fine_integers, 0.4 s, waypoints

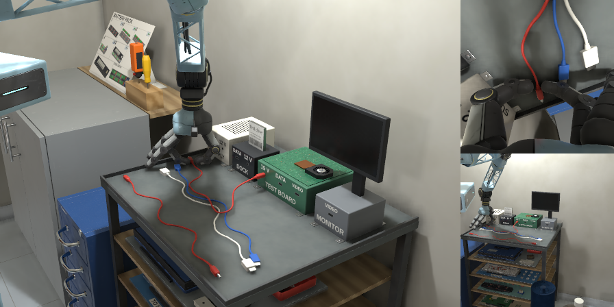R 188 700 3, -2 -1 -100, -82 -57 2, 13, tips 0 -19 157, 30 125 156, 0 17 160, -30 125 156. Base. Camera 1010 -476 676, -46 79 -41, 86 51 0
18829,70041,282,27641,-14529,-211,1332,0,-1914,15689,3034,12486,15640,0,1748,15979,-3034,12486,15650,0,0,0

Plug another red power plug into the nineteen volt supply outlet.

18774,70019,59,27632,-14513,-233,440,0,-1504,15799,3034,12481,15646,0,1246,15980,-3034,12461,15672,-1,1,7
